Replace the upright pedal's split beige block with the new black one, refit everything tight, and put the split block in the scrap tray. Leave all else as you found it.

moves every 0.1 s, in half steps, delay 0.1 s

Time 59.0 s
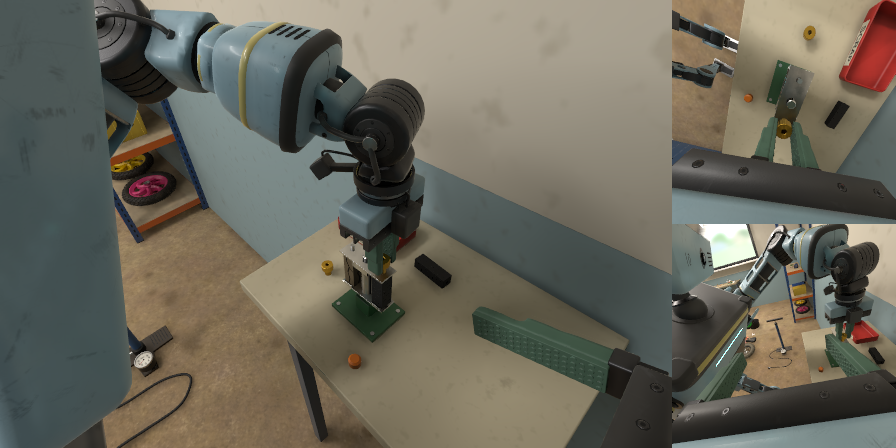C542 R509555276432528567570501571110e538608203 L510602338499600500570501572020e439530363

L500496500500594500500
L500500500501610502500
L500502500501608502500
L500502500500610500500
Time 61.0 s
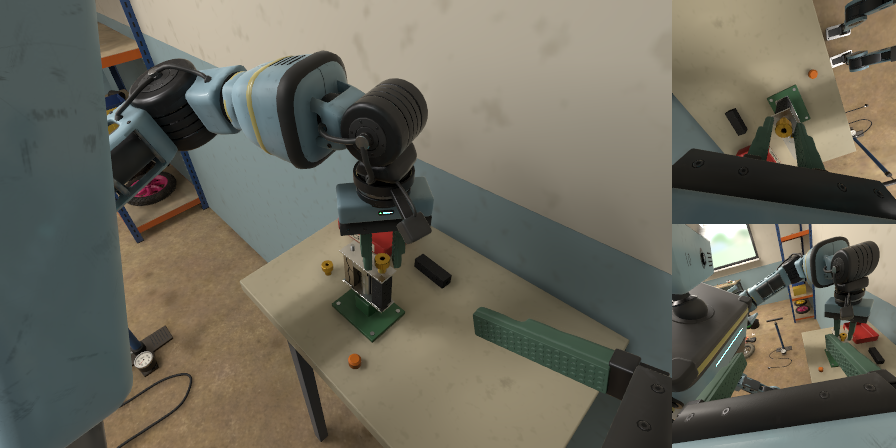C542 R509555276432528567570501571110e538608203 L510601338499600500401499517030e442553374

L500500500501610502500
L500500500500610500500e503506501
L500500500500608500500
L500500500500610500500
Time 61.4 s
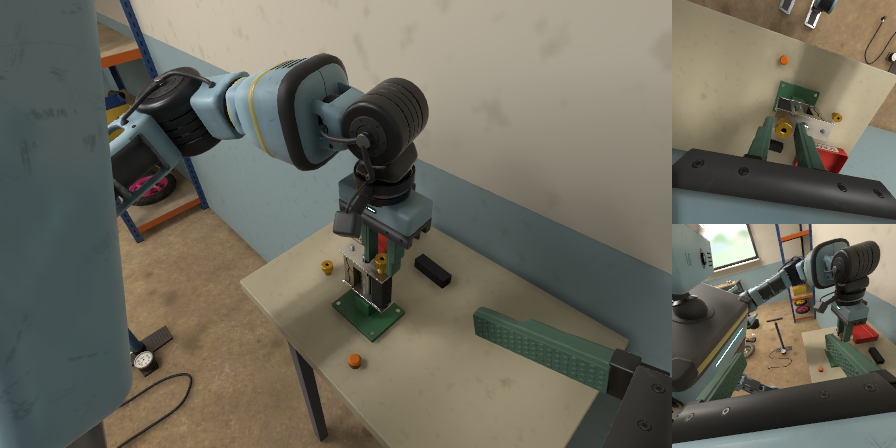C542 R509555276432528567570501571110e538608203 L510601338499600500446500584030e443555375

L500502500501606502500
L501500502501576502500
L500500500500542500470
L500500500500508500500
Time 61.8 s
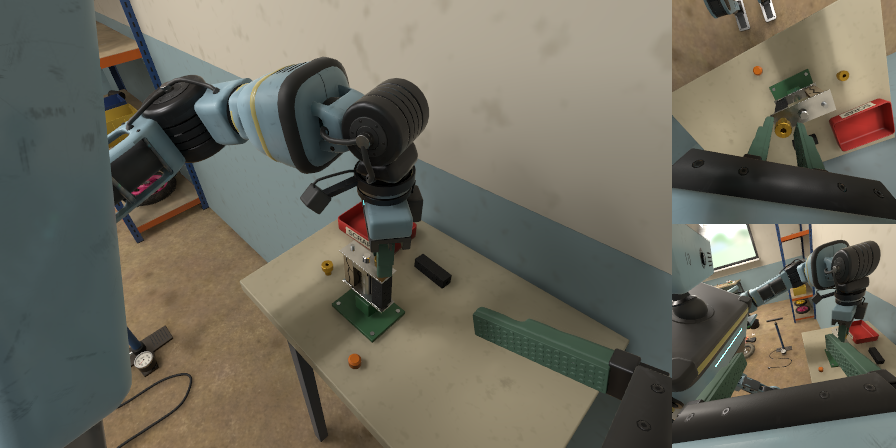C542 R509555276432528567570501571110e538608203 L510601338499600500502500600021e444558375

L500500500500476500500
L499500503500436500500e499490498
L499500503500406500500
L499500503500394500500
